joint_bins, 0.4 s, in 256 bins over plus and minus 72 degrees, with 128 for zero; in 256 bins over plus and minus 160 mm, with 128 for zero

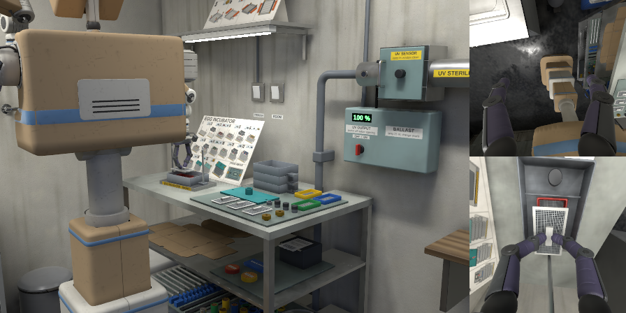R joints 91 10 126 60 58 18 92, 446 -497 79, -1 0 -100, -24 97 1, 7, tips 0 -10 145, 0 13 146. L joints 142 1 -129 83 -60 55 -102, 430 124 398, 1 0 -100, -1 -100 0, 126, tips 0 75 146, 0 -74 147. Torso joints 636. Base. Camera -1223 432 458, 80 -58 -18, -59 -81 -1

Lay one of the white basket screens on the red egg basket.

128 121 124 141 126 120 123 0 128 128 128 128 128 128 128 128 128 128 128 128 128 255 128 128 128 128 128 128 128 128 128 128
